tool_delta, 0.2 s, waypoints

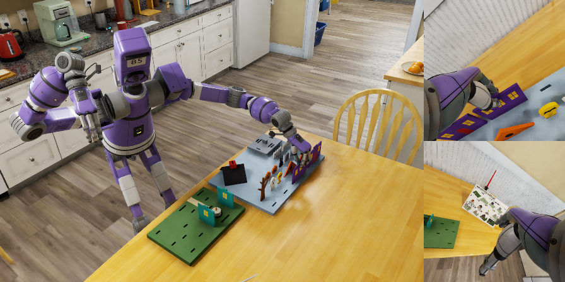R -416 615 1025, 0 100 0, 43 0 -90, 96, tips 15 -12 123, 21 106 124, 4 106 125, -13 107 122. L 344 1016 1314, 6 100 -5, -78 8 63, 1, tips 15 -38 125, 24 -54 126, 6 -55 125, -10 -40 62. Base. Camera 1111, -3 55 83, 100 5 0

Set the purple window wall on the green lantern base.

L500499492500500500499t502481492i498510497m499507496r500500497 B500500500
